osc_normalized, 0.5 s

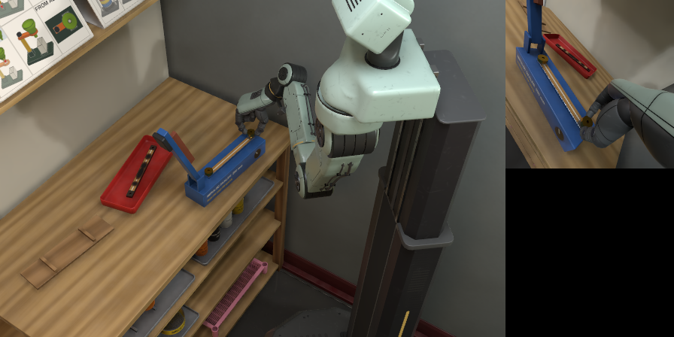R 225 -536 98, 0 0 -100, 94 -33 0, 11, tips 19 35 148, 21 75 150, 8 53 76, -14 51 68. Base. Camera 405 981 1531, -8 -68 -73, -99 12 0

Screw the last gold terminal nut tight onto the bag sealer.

[0.000, 0.003, -0.032, 0.001, 0.000, -0.167, 1.00, 0.000, 0.000, 0.000, 0.000, 0.000, 0.000, 0.000, 0.000, 0.000, 0.000, 0.000, 0.000, 0.000, 0.000, 0.000]
